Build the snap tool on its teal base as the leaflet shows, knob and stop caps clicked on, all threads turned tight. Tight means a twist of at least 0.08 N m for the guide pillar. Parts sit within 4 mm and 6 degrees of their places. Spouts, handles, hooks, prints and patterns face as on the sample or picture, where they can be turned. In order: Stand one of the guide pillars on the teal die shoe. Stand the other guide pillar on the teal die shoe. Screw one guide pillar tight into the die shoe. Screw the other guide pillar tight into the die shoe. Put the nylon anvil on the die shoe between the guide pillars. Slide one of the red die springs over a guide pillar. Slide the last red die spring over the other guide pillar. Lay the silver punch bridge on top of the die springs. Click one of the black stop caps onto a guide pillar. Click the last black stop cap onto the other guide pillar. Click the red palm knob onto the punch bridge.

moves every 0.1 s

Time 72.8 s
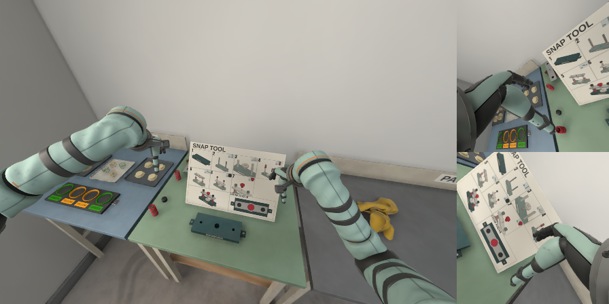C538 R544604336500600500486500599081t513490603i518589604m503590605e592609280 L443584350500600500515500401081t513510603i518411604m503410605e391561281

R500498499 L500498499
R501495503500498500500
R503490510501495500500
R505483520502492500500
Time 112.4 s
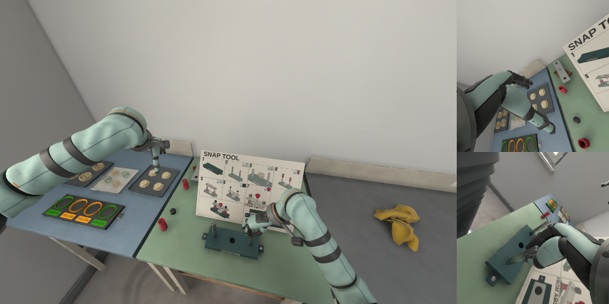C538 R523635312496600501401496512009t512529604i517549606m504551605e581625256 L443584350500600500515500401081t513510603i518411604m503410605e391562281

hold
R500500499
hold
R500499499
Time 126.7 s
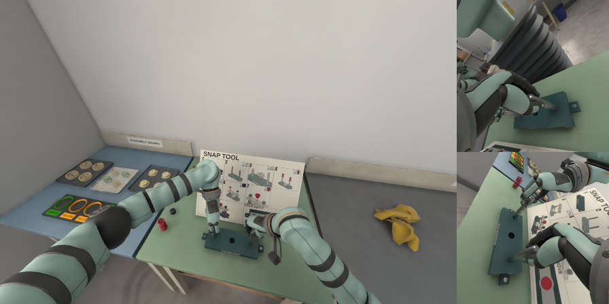C538 R522637312500600500429500570010t510527604i518551605m503548604e587624250 L488637319500600500473500596010t515472604i518450604m503449604e433585292

R498498499500478500500t500499500m500502500e513491515 L500498498500478501500t498501499i500497500m500498500
R499499499500457500500t501498500i500502500m500502500 L500498498500457500500t498501499i500497500m500497500
R499499499500449500500t501498500i500503500m500503500e520478538 L499499499500448500500i500499500
R499498499500447500500 L499499499500447500500e462522475
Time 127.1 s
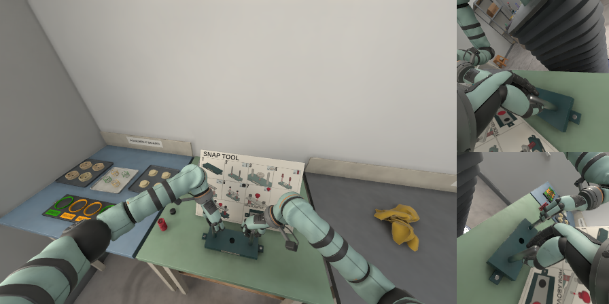C538 R522637312501600500401500514015t511524604i518553605m503551604e594618261 L488637319499600500421500561015t513474603i518447604m503447604e421591287

R499498499499446501500m500504500e502478544 L499499499501446500500t500499500
R500498500499446500500 L498499499501446500500t500499500
R500497500500446500500t501499500e487478545 L499499498500447499500t500500501e475517473
R500498499500446500500t502504500i500498500m500498501 L499499499500447499500i500497501m501501501
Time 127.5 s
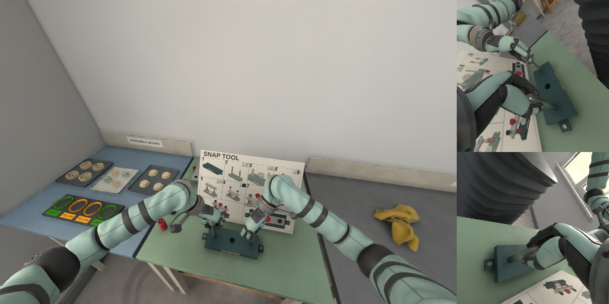C538 R522637312500600500422500437018t511524604i518554605m503554604e593608280 L488637319499600500401499484015t513474604i518447604m503446604e408599276

R499498499500447500500t502506500i500496500m500497501 L499499499500447500500t500498501m501503501e494519478
R500498500500451500500m500496500 L500498499501451500500t500496501m500504501
R500498500499470500500t500502500i499500500m500500499 L500498499501469499500t500499500i500501500m500500499
R500498499500490499500t500505498i500498499m500500499 L500499499t500496498i500504499m500500499
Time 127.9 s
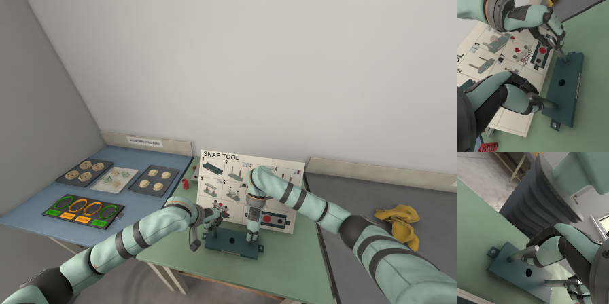C538 R523637312499600499469499405013t513527605i518553605m503551605e586599294 L488637319501600500426500433013t513472605i518445605m503448605e407606268

Rt500509497i500494498m500499499 L500499499500498500500t501489496i500509498m500504498
R500499499500500500500t500511496i500493497m500497499 Lt501493498i500506499m500503500
Rt501511497i499493498 Lt500496499i500504499
R499498498i499493498 Lt500495499i499505499
Lt501492498i499506499
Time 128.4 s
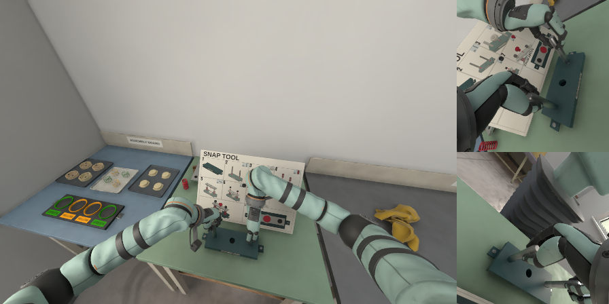C538 R522637312500600500470499405010t513528604i517551605m503549604e585599295 L488637319501600500427500432010t513471604i518447605m503450605e407606268

R499498498500501500500 L500499499500501501500
R499498498500506500500t501511496 L500499498500506501500m500502499
R499498498500524500500e508514483 L500499498500525500500
R499499498500543500500 L500500499500544500500e494480517
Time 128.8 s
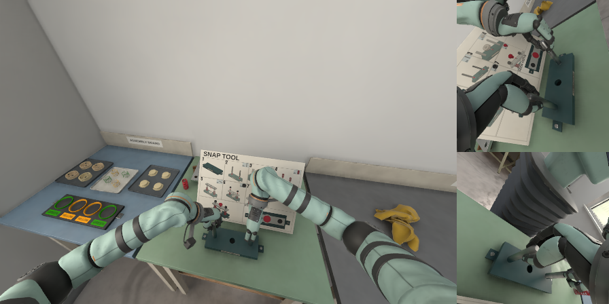C538 R523637312500600500447500415009t512528604i518551605m503549604e587602291 L488637319499600500411499454009t513470604i517447606m503450605e406603270

R499499498500553500500 L499499499500551500500
R500498498500554500500e518522459 L500499499500553500500t501490497i500507498e513482524
R499498499501554500500 L500499498500554499500t501489496i500508497m500503499
R499498499501554500500e508521457 L500498498499554499500
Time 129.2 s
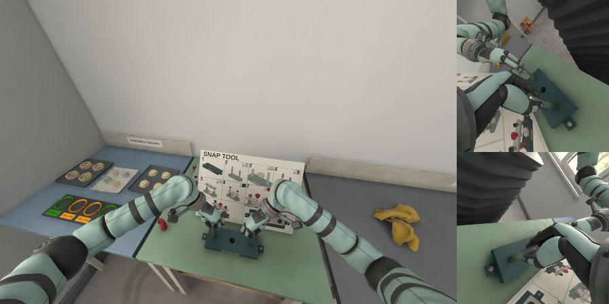C538 R522637312501600500402501480009t512528604i518551605m503549604e595611274 L488637319500600500405500533009t512471604i518449605m503450605e410595280

R499498498500554501500 L500498498500553500500
R499498499500555501500e493522459 L500498498500554500500
R498498499501555500500e481524460 L500498498500554500500i499506498m501502499
R498498499501550500500t502508498i500496499m500499500 L499498498500550500500t501491498i500504499
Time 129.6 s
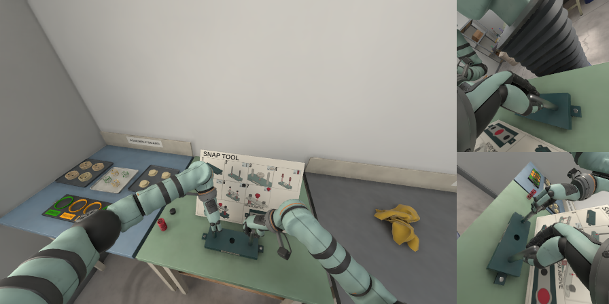C538 R522637312500600500418500558009t511528604i518550605m503549604e592621256 L488637319501600500458501591009t513472604i518449605m503451605e427587291

R499497499501531500500t501503499i500499499 L499498497501530501500t500497499i500501500m500501500
R499498499501506500500t500499500i500501500m500501500 L499498498501505501500t500499500i500499500m499499500
R498498499500478500500t500499500i500501500m500502500e513491514 L499499498500478501500t500500499i500498500m499498500
R499498499500457500500t500498500i500502500m500503500 L499499498500457501500t500500499i500497500m500497500
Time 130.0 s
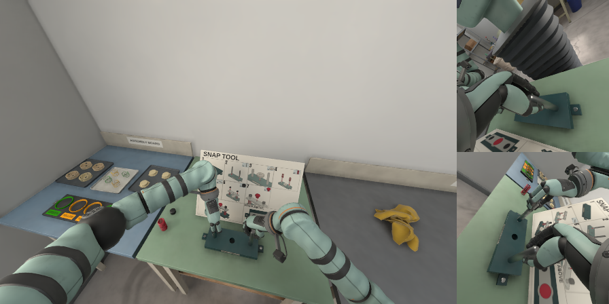C538 R522637312500600500414500552013t511525604i518552605m503550604e590622254 L488637319500600500452500588013t512474605i518448605m503450604e430585292

R499498499500449500500i500503500m500503500e520477538 L499499498500448501500t500501499i500497500m500497500
R500498500500447500500t500499500i500502500 L498499499500446500500t500501500m500497500e460522475
R500498500500446500500e500479543 L498499499501446500500
R499498499499446500500 L499499499501446500500t500501500m500498500
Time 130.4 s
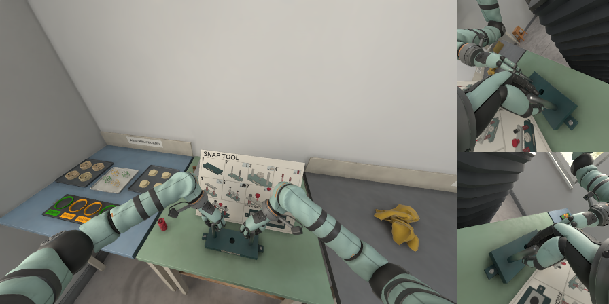C538 R522637312500600500404500474016t511524604i518554605m503553604e596612271 L488637319499600500403499525017t512475604i518446605m503447605e413593282

R499498499499446500500t501499500i500501500m500502501e486479544 L499499498500446499500t501501500e474515474
R500498499500446500500t502503500i500499500m500500501 L499499498500446499500t501497500i500501500m501502500
R500498499500446500500t502505500i500497500m500497501 L500499498501447499500t501496500i500503500m501504500e493519478
R500498500499451500500t501505500 L500498499501451499500t500496500
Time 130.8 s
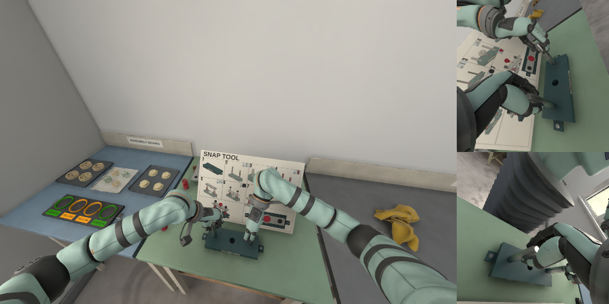C538 R522637312500600500453500412013t513526605i518552605m503552605e589602290 L488637319500600500415500447013t513473604i518446605m503448605e405600272

R500498499499471500500t500499500i500497500m500496500 L500498500501470499500t500501500i500499500m500499500
R500499499500495500500t500502499i500501500m501500500 L500499499501494500500t500497499i500501499m500499500
R500499499501523500500t500507498i500497499m500500499e508512485 L500499498500522501500t501493497i499504498m500501499
R500499498500544499500t501510497i500496498m500499499 L500499498500544501500t501492498i499506499e495479518
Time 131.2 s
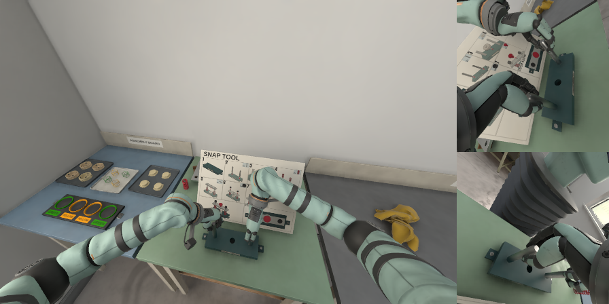C538 R523637312500600500446500416011t512527604i518552605m504550604e588601292 L488637319499600500412499453011t513470603i518447604m503448605e405601271

R500499498500552500500t501507498i500497499m500499499 L500498500500552500500t500493498m500503499
R500499499500554500500t502508498i499497499e518522459 L500498500499554500500t500493498i500507498e514482524
R500498498500554500500t503510497 L500498499499554499500t500492497
R499498498501554500500t503510497i499495499m500499500e509521457 L500498499500554499500t500491497
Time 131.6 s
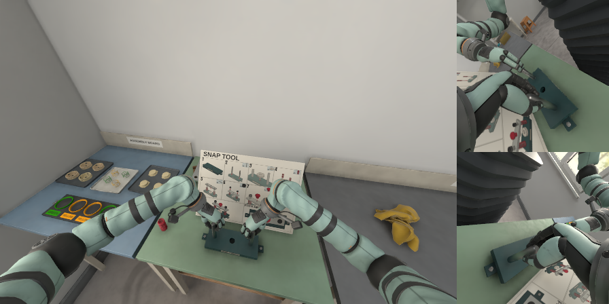C538 R523637312501600500402501481010t511528604i517551604m504549604e596610275 L488637319499600500405500532009t513470603i518448604m503449604e410593281

R499499498501554500500t504512497 L500497499500554499500
R499498498500554501500e495522459 L500497498500555500500i500505499
R498498498501554501500 L500497498500554500500
R498498498501550500500t503508498i500496499e475523466 L500497498500550500500t500493498i500503499
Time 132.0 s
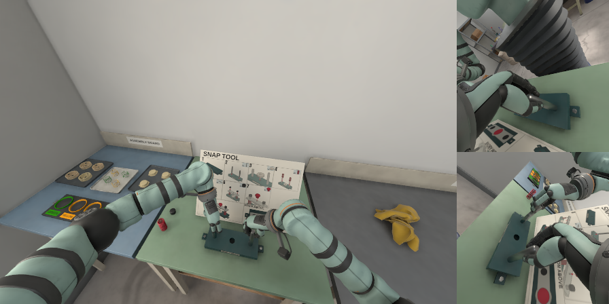C538 R522637312500600500419500558009t511528604i517551605m504549604e594619257 L487637319500600500458500591009t513471604i518450604m503449604e426586291

R498498499501530500500t501503499i500499500 L500497498500531500500t500497499i500500499m500501500
R498498499501506500500t500499500i500501500m500501500 L500498498500506500500t499500500i500499500m500499500
R498499498500478500500t500499500i500501500m500502500 L500498498500478500500t499500499i500498500m500498500
R498499499500457500500t500499500i500502500m500503500e523480531 L500498498500457500500t499500499i500497500m500497500
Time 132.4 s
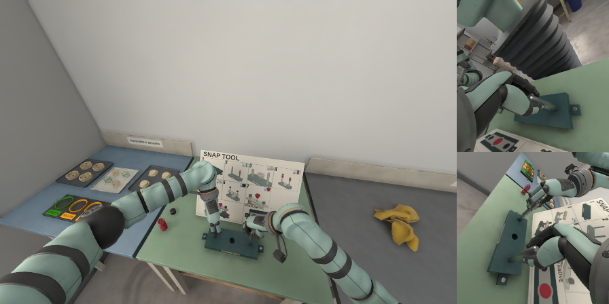C538 R522638312500600500414500552013t511526604i517552605m503550604e592621255 L488637319500600500452500587013t513474604i518449604m503448604e429585292

R499498500500449500500t501498500i500503500m500503500 L500499499500448500500i500499500m500498500
R500498499500447500500i500501500e508478541 L499499499500446500500
R500498499500446500500t500499499 L498498499500446500500t501498500e463517474
R499498499499446500500t500499500i500501500m500502501 L499499498500447499500
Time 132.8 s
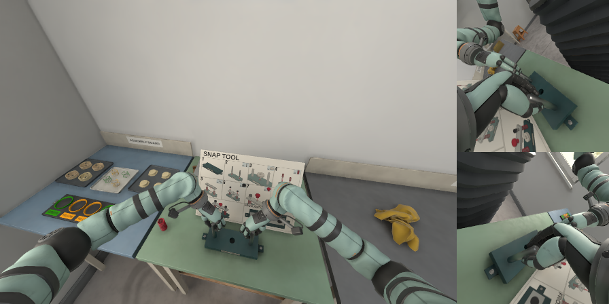C538 R522637312500600501404500474016t511524604i517554605m503553604e597611272 L488637319499600500403499524014t513473603i518447604m503446604e412592283

R499498499499446500500t501499500m500502501e484479544 L499499498501447499500t501500500
R500498499500446500500t501502500i500498500m500499501 L499499499500447499500t500501501i500496501m500501501e481513478
R500498500500446500500t501505500i500496500m500496500 L500499499500447499500t499498501m500503501
R500498500499450500500m500495500 L500498499501450500500m500504501e503521483
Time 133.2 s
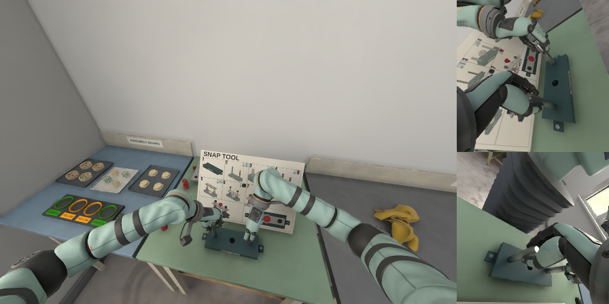C538 R523637312499600500453500412013t512526604i517552605m503551605e590602290 L488637319500600500415499447014t513473604i518444605m503448605e404598274

R500498500500471500500t501500500i501500500m500500499 L500498500501470500500t500499500i500501500m500500499
R499498499500496499500t501504499i500498499m500500499 L500498500501495500500t501496498i499505499m500501499
R500499498500522499500t501508497i500494498m500499499 L500499498500522501500t501492497i499507499m500501499
R500499498500543500500t501511497i499493498e519520471 L500500498500543501500t500496499i500503500m500501500
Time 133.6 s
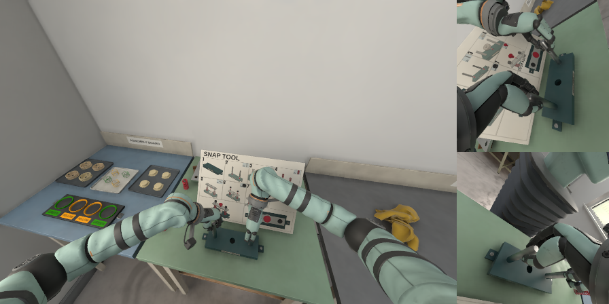C538 R523637312500600500447500415011t512527604i518551605m503550604e588600293 L488637319499600500412499453010t513470603i517447605m503448605e404599273

R500499499500552500500 L500499499500552500500t500497499i500503499e504479520
R500499498500554500500t502511497m500498500 L500498500499554499500t500496499i500503499m501502499
R500499498501555500500t503511497i500494498e517522457 L500498499499554499500t500494498i500504498
R500499499501555500500 L500498499500554500500t500493498i500504499
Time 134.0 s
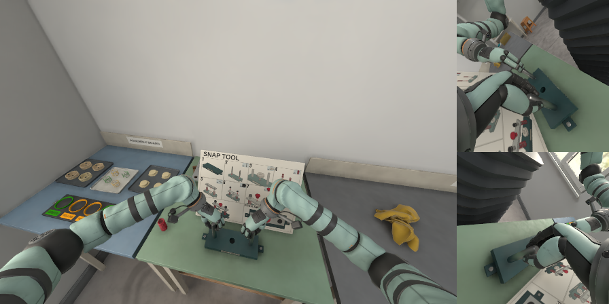C538 R523637312501600500402501481009t511528604i518551605m503548604e597609275 L488637319500600500405500532010t513471604i518448604m504448605e409591282

R499499498500554501500e504521458 L500498499500554500500t500492497m500502499
R499499498501554501500e495522459 L500498498500554500500t500491497i500504499m500504499
R499498498501554500500e485524462 L500498498500554500500
R499498498501551501500t503508498i499496499 L500498498500550500500t500493498i500503499m500503499
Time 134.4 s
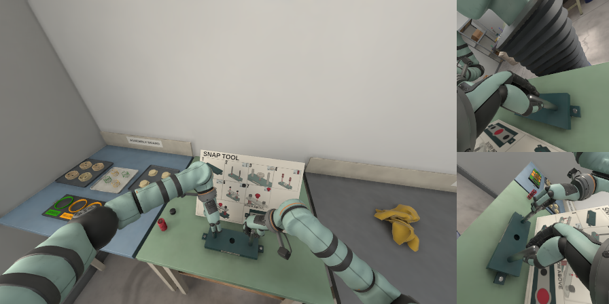C538 R522637312500600500418501558009t511528604i518550605m503548604e595618258 L487637319501600500458500591009t514471604i518449604m504449605e426584292

R499498499501531501500t501503500i500498500 L500498498500530501500t500497499i499500500m500500499
R498498498500506500500t500499500i500501500m500501500 L500498498500506501500t499500500i500499500m500498500
R498499499500479500500t500499500m500502500 L500498498500479501500t499500499i500498500m500497500
R499499499500457500500t501498500i500502500m500502500e521479529 L500498498500457501500t499501499i500497500m500497500
